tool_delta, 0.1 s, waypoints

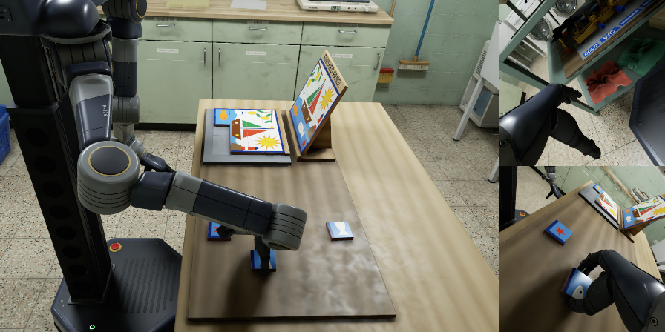R 64 694 611, 0 100 0, -4 0 100, 54, tips 15 11 125, 24 80 126, 6 80 126, -10 40 66, -22 39 59. L -318 1035 1277, 0 100 0, -100 0 -5, 96, tips 15 12 123, 21 -106 124, 4 -106 125, -13 -107 122, -28 -104 102. Base. Camera 1541, 3 59 81, 100 -5 0

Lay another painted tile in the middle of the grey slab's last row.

R500500500500500501484t500501500i500495500m500497500r500500499l500500500 L499500501500500500500 B500500500
